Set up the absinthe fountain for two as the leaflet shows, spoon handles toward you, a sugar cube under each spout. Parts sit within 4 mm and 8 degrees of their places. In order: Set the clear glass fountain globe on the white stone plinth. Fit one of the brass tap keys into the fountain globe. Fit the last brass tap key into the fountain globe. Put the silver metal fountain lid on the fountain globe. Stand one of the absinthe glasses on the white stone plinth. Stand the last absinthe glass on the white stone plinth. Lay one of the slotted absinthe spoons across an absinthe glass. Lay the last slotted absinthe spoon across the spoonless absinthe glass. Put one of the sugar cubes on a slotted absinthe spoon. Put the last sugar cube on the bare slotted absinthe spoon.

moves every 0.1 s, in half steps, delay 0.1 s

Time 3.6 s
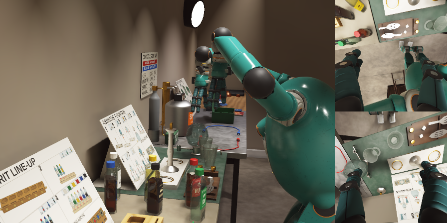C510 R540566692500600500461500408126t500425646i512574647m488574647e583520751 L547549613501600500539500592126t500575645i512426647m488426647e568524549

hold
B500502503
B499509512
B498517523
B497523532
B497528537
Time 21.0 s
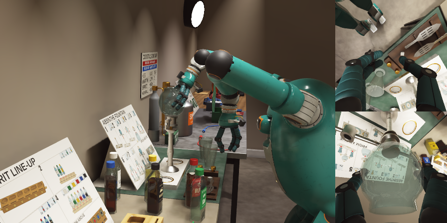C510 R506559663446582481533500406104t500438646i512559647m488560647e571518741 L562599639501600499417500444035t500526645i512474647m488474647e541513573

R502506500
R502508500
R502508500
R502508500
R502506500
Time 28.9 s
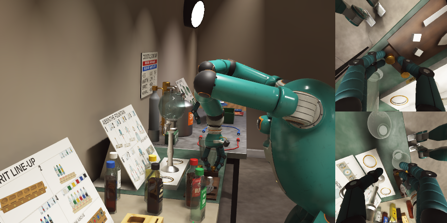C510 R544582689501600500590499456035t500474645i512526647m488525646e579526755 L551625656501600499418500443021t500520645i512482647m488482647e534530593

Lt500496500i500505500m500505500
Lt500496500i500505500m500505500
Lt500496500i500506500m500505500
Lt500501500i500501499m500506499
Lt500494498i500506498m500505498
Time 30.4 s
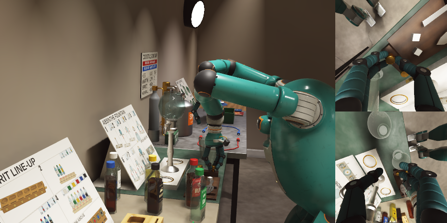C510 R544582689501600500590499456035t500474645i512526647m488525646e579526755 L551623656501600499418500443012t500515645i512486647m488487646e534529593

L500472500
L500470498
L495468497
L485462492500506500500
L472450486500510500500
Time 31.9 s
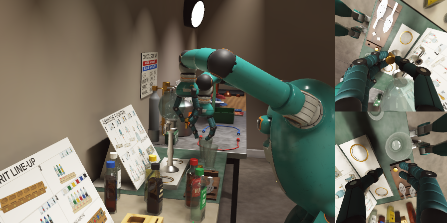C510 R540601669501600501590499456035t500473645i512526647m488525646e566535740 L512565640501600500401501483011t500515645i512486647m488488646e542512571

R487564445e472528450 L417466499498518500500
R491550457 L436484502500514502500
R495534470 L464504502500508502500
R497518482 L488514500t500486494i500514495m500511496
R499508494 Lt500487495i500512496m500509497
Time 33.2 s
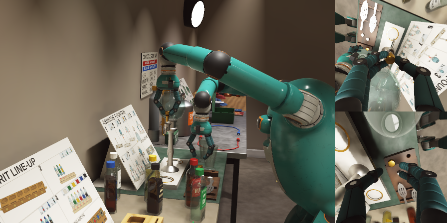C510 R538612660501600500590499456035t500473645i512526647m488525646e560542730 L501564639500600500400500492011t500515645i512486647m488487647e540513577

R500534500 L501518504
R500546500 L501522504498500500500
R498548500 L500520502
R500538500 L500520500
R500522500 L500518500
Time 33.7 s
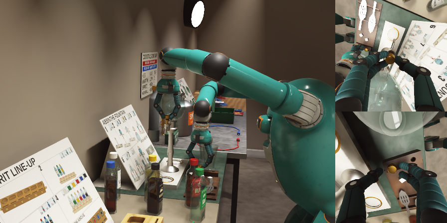C510 R538623660500600500590500456035t500473645i512526647m488525646e560548729 L501569640500600499400500492011t500515645i512486647m488487647e539515577

L500514500
R500502500 L500510500
hold
hold
Rt500504500i500495500m500495500 Lt500494498i500506498m500505499
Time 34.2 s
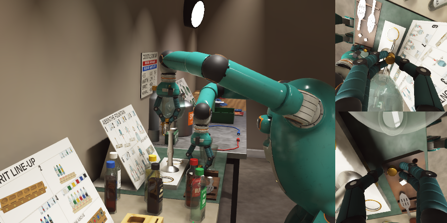C510 R538624660500600500590500456035t500473645i512526647m488525646e560549729 L501571640500600499400500492011t500515645i512486647m488487647e539516577

Lt500499500i500501500m500501500
Rt500504500i500495500 Lt500502500i500498500m500498500
Rt500504500i500495500m500495500 Lt500502500i500497500m500497500
Rt500504500i500495500m500495500 Lt500503500i500496500m500496500
Rt500504500i500495500 Lt500508500i500491500m500490500
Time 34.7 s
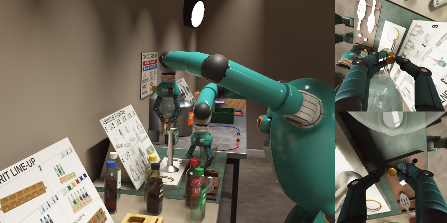C510 R538624660500600500590500456022t500479645i512519647m488518646e560549729 L501571640500600499400500492017t500518645i512483647m488485647e539516577

Rt500504500i500495500m500495500 Lt500509500i500491500m500489500
Rt500504500i500495500m500495500 Lt500506500m500492500
Rt500504500i500495500m500495500 Li500497500
Rt500500501i500499500m500499500
Rt500506498i500494498m500495498
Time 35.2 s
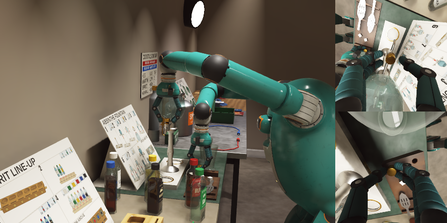C510 R538624660500600500590500456015t500483646i512514647m488515647e560549729 L501571640500600499400500492034t500526646i512475647m488475647e539516577

Rt500513494i500490495m500490495
Rt500518491i500486494m500486494
Rt500517492
Ri500486494
Rt500516493m500487495
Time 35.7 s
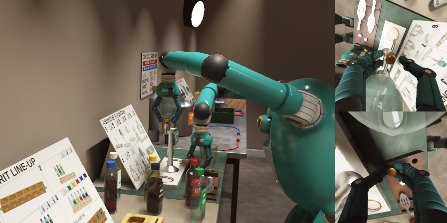C510 R538624660500600500590500456011t500485645i512513646m488513646e560549729 L501571640500600499400500492034t500526646i512475647m488475647e539516577

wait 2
R500490500
R500480500
R500472500
R500470500 L500498500
R502472500 L500488500
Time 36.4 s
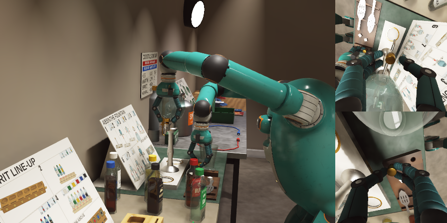C510 R538619660500600500590500456011t500485645i512513646m488513646e560546730 L501571640500600499400500492034t500526646i512475647m488475647e539516577

R508472499 L504474499502500500500t500504500i500497500m500497500
R524468500e503474508 L522460497504504499500t500512500i500489500m500488500
R537462504e508468515 L545452493508508501500t500520500i500480500m500480500e519472465
R525440516e514462522 L579458488512512500500t500523500i500477500m500477500e527472439
R500416528e519452529 L609466483516516500500i500483499m500483499e532476420
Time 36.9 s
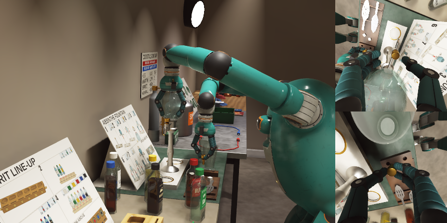C510 R543607662500600500590501456011t500485645i512513646m488513646e562538733 L511561639500600506400500497067t500543646i512458648m488458647e543511569

R478408538e520454527 L621480481520520499500
R458404545e522454525 L621486487522522499500
R452404546e521456519 L614518503525526494500
R451404546e518460511 L596552521527530492500
R449404546e515464506 L556586538527528492500
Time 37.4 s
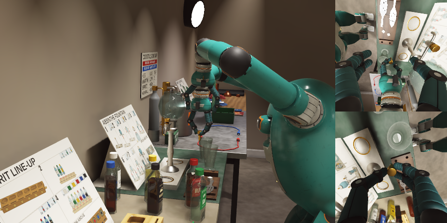C510 R535583672500600500590500456011t500485645i512513646m488513646e568526740 L540561638504597525401500517086t500552646i512449647m488449646e550512550

R446408545e512466498 L516606552525524492500
R434420545e501472484 L495616557521522491500
R421438541e493478471 L489612556519520493500
R426464532 L487598549517516493500
R439484524 L490576538513512494500
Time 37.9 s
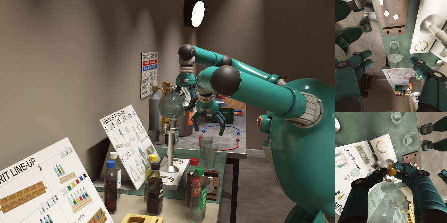C510 R515561684501600500590499456011t500485645i512513646m488513646e568519735 L543591654519589542408501539086t500552646i512449647m488449646e541529555

R465504511 L492550524508508497500
R490514502 L496528513504504499500
R500510500 L501512506
L500504502
hold
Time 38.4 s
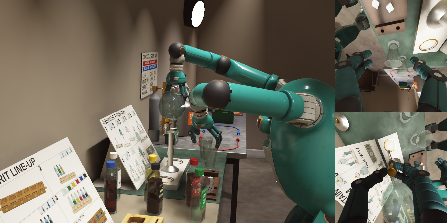C510 R510563686500600500590500456011t500485645i512513646m488513646e566521733 L542598657522587545410500543086t500552646i512449647m488449646e538535558

hold
hold
R500510498
R500518498500500498500
R500522498
R500520498
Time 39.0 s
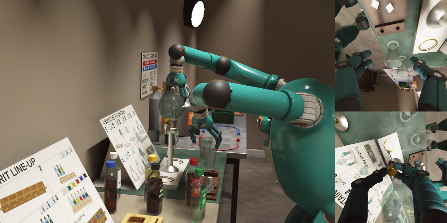C510 R510566685501600500590499456011t500485645i512513646m488513646e566523733 L542599657522587545410500543086t500552646i512449647m488449646e538535558

R500520500
R500520500
R500516500
R500510500t500513495i500489496m500491497
R500504500t500504499i500496499m500497499
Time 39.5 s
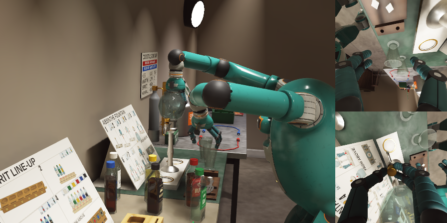C510 R510571685501600500590499456011t500485645i512513646m488513646e565525734 L542599657522587545410500543086t500552646i512449647m488449646e538535558

Rt500499500i500501500m500501500
Rt500498500i500502500m500502500
Rt500497500i500503500m500503500
Rt500496500i500504500m500504500
Rt500491500i500511500m500511500
Rt500493500i500509500m500509500
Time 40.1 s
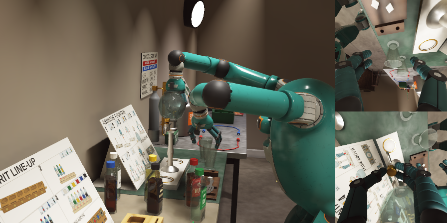C510 R510571685501600500590499456022t500479645i512519647m488518646e565525734 L542599657522587545410500543086t500552646i512449647m488449646e538535558

hold
hold
hold
hold
R500488500
R501474504t500498500i500502500m500502500
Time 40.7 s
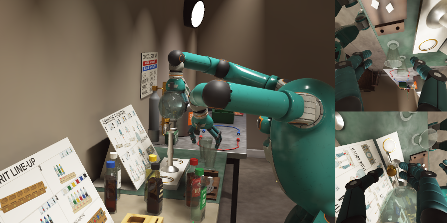C510 R510570685501600500590499456034t500474645i512525647m488525646e565525734 L542599657522587545410500543086t500552646i512449647m488449646e538535558

R495462521500506502500
R489460546496514503500
R482476580493524505500e525490543
R474496607489532508500e532504560
R466514617487538510500e532518562
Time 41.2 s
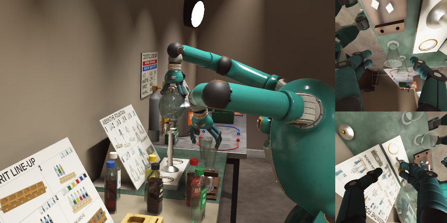C510 R506563702497600495581500441038t500472645i512527647m488527646e570523742 L542599657522587545410500543086t500552646i512449647m488449646e538535558

R459528614488540512500e529524554
R453554602490540512500e519532542
R447568587490540514500
R445580577490540516500
R444588569492538515500
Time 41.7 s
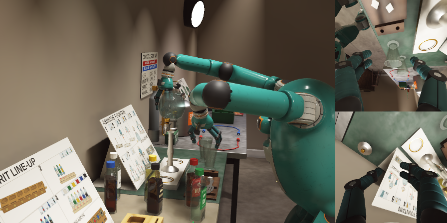C510 R491580730480597488549499413038t500472645i512527647m488527646e575532753 L542599657521587545410500543086t500552646i512449647m488449646e538535558

R443590565494536515500
R443590564496536515500
R443588564497538517500
R445586561497536517500e486546486
R453574552498530514500
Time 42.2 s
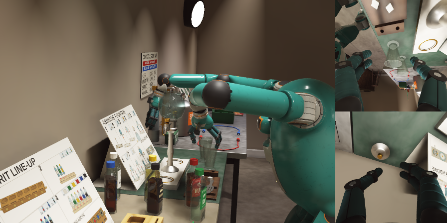C510 R476602746465593493520500402038t500472645i512527647m488527646e571546751 L542599657521587545410500543086t500552646i512449647m488449646e538535558

R463558538500524512500
R477536524501516508500
R488518512501508504500
R495508505
hold
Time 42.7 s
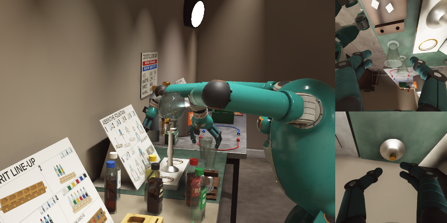C510 R470611753459591497507500400038t500472645i512527647m488527646e569552748 L542599657521587545410500543086t500552646i512449647m488449646e538535558

hold
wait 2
R498508498
R495520497
R493536495
R493544495500502502500
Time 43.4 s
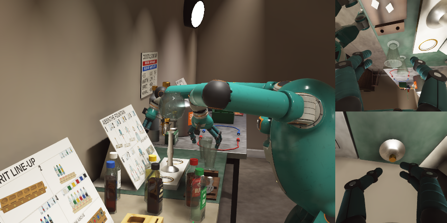C510 R469614752459591497507500400038t500472645i512527647m488527646e567555745 L542599657522587545410500543086t500552646i512449647m488449646e538535558

R497542496
R500530500 L500500500
R500520500
R500514498
hold
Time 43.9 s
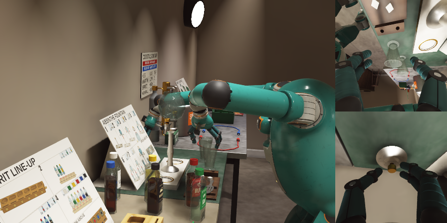C510 R469623752458591498506500400038t500472645i512527647m488527646e567560744 L542599657521587545410500543086t500552646i512449647m488449646e538535558

R500502502
Rt500503500i500495500m500496500
R500500500t500504500
Rt500504500i500495500m500496500
Rt500504500i500495500m500496500
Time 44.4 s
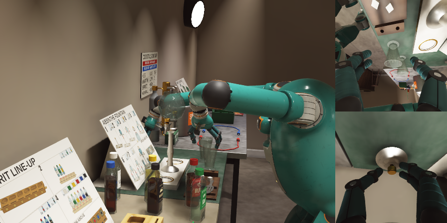C510 R469624752458591498506500400031t500475645i512523647m488524646e567560744 L542599657522587545410500543086t500552646i512449647m488449646e538535558

Rt500504500i500495500m500496500
Rt500504500i500495500m500496500
Rt500504500i500495500m500496500
Rt500504500i500495500m500496500
Rt500504500i500495500m500496500
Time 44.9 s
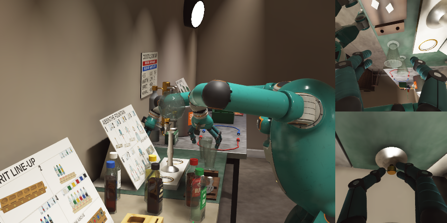C510 R469624752458591498506500400019t500481645i512516647m488518646e567560744 L542599657522587545410500543086t500552646i512449647m488449646e538535558

Rt500504500i500494499m500496500
Rt500504500i500497499m500496500
Rt500499500i500499499m500496500
Rm500496500
Rm500496500
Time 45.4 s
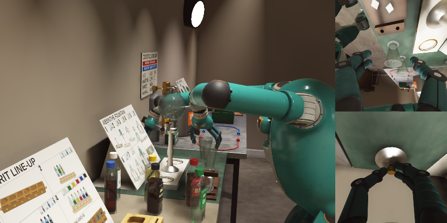C510 R469624752458591498506500400014t500483646i512515647m488513646e567560744 L542599657522587545410500543086t500552646i512449647m488449646e538535558

Rm500495500
Rm500495500
Rt500506498i500496499m500497498
Rt500511496i500493498m500495497
Rt500509497i500495498m500497497
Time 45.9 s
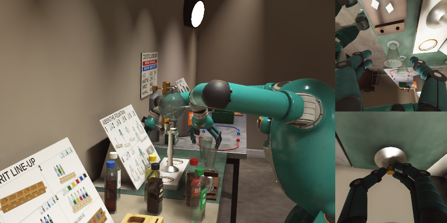C510 R469624752458591498506500400011t500483645i512513646m488510646e567560744 L542599657522587545410500543086t500552646i512449647m488449646e538535558

Rt500509497i500494498m500495498
Rt500510496i500492497m500493497
Rt500511496i500491497m500492497
hold
R500498500
R500488500
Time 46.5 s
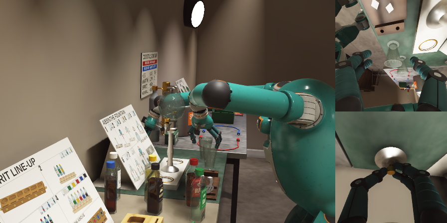C510 R469624752458591498506500400010t500484645i512513646m488510646e567560744 L542599657522587545410500543086t500552646i512449647m488449646e538535558

R500476498500498500500
R507458491500494500500
R517442479500490500500
R531422467500484500500t500512495i500489495m500491496e534444549
R541410453500480500500t500514494i500487495m500490496
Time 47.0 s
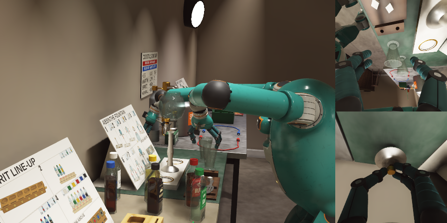C510 R471613748458591496512501401010t500484645i512513646m488510646e572551752 L542599657522587545410500543086t500552646i512449647m488449646e538535558

R545402449500478500500t500516493i500486494m500488495
R546404444498474498500
R546398444498474498500
R546400446500474498500i500486494e525448514
R546400444500474498500e519446507
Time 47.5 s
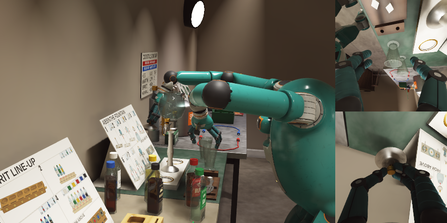C510 R486583733460591486536501407009t500485645i512513646m488509646e581536760 L542599657522587545410500543086t500552646i512449647m488449646e538535558

R546398444498476498500
R546400444498476498500
R546396446500474500500
R546398444500474500500
R544400445500476498500
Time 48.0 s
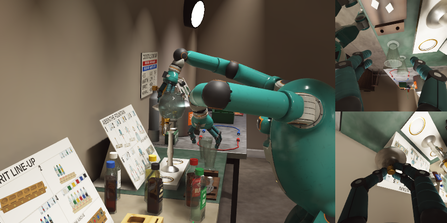C510 R499555717465591477557501418009t500485645i512513646m488509646e585525760 L542599657522587545410500543086t500552646i512449647m488449646e538535558

R543402441500474498500e499454478
R540406435498474498500
R532418422498474498500
R520434406500472500500
R505456392500470500500e462470435
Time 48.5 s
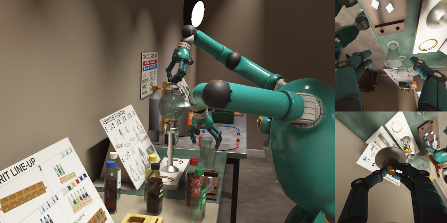C510 R509531697473591468576500435009t500485645i512513646m488509646e581514751 L542599657522587545410500543086t500552646i512449647m488449646e538535558

R494476384500472500500
R486490383500476500500
R483500389500478500500
R484508413500482500500
R491514441498488500500
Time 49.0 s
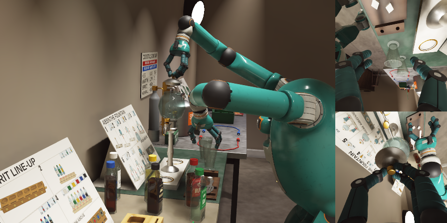C510 R507529669481591464588500453009t500485645i512513646m488509646e569512729 L542599657522587545410500543086t500552646i512449647m488449646e538535558

R496516472e492504489
R499514494e501500504
R500506502500500502500
Ri500485494m500490496
R500500500
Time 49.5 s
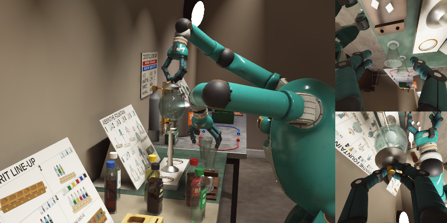C510 R506532663481591463590500456009t500485645i512513646m488509646e568512728 L542599657521587545410500543086t500552646i512449647m488449646e538535558

hold
hold
R502504498503500495500
R501508496507500493500
R501512496507500493500
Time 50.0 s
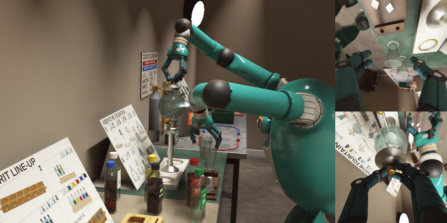C510 R506533663484592465590499456009t500485645i512513646m488509646e568512726 L542599657522587545410500543086t500552646i512449647m488449646e538535558

R501516496505500495500
R500518500
R500516500
R500510500
R500506500t500512495i500489495m500492497
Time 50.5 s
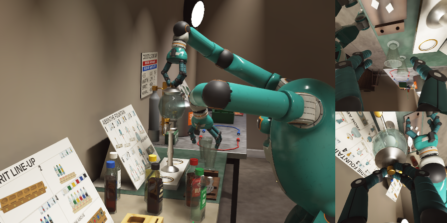C510 R506537663486593467590498456009t500485645i512513646m488509646e567513726 L542599657522587545410500543086t500552646i512449647m488449646e538535558

R500504500t500504499i500496499m500497499
Rt500499500i500501500m500501500
Rt500498500i500502500m500502500
Rt500497500i500503500m500503500
Rt500496500i500504500m500504500
Rt500489500i500512500m500516500
Rt500492500i500510500m500514500
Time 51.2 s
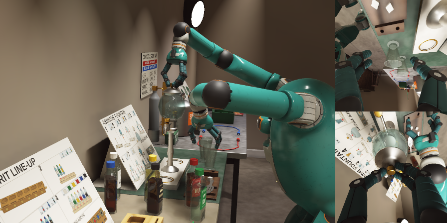C510 R506538663486593467590498456021t500479645i512518646m488515646e567514726 L542599657522587545410500543086t500552646i512449647m488449646e538535558

hold
hold
hold
hold
R500486500 L502500514
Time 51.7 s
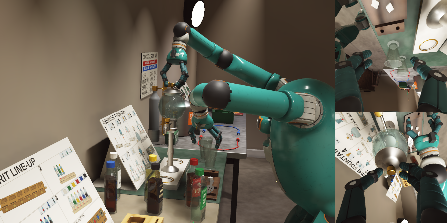C510 R506537663486593467590498455036t500473645i512526646m488526646e567514726 L542599658521587545410500543086t500552646i512449647m488449646e538535558

R503474504t500495500i500505500m500505500 L507500531
R515482518t500487500i500513500m500513500 L510500553
R528500536t500479500i500521500m500521500 L514500563502500500500
R541536556496500501500t500479500i500521500m500521500e527520585 L510498553
R554568571494500503500m500515500e544538615 L507498533
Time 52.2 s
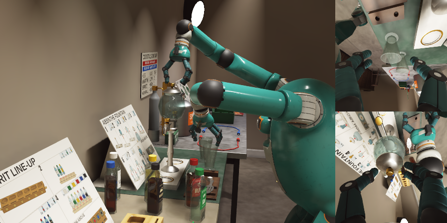C510 R512537670485593466590498456071t500455645i512543647m488543646e571514736 L544599670522586545410500543086t500552646i512449647m488449646e535536570

R561584578496500503500e557548619 L504500516
R561582578496498503500e563550606
R560584576494498501500e574548598
R560584576494500503500
R561584578496500503500
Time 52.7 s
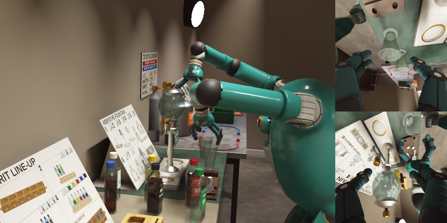C510 R528561691482591462589499455085t500448645i512550646m488551646e590527765 L545599672522586545410500543086t500552646i512449647m488449646e534536572

R561582578496498501500
R561584578496498501500
R560584576494500503500
R558582576494500503500
R558580574
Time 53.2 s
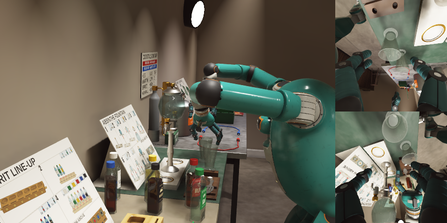C510 R545584713480588458590500456085t500448645i512550646m488551646e619534780 L545599672522586546410500543086t500552646i512449647m488449646e534536572

R550568561498500500500
R538554549496500501500
R523534533
R513518518
hold
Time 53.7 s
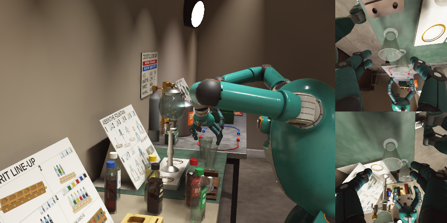C510 R554597725479587455590499456085t500448645i512550646m488551646e633532781 L545599672522586546410500543086t500552646i512449647m488449646e534536572

R502502502
R500500500
hold
R500500500500500502500
R500500500
hold
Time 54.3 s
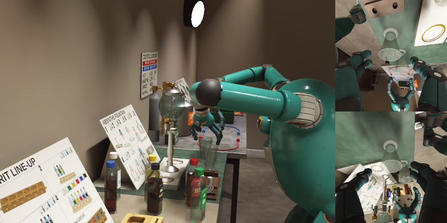C510 R554597725478587456590500456085t500448645i512550646m488551646e634532781 L545599672522586545410500543086t500552646i512449647m488449646e534536572

hold
L505512507
L510526513
L513544520498500500500
L516554528
L515556528e494522537
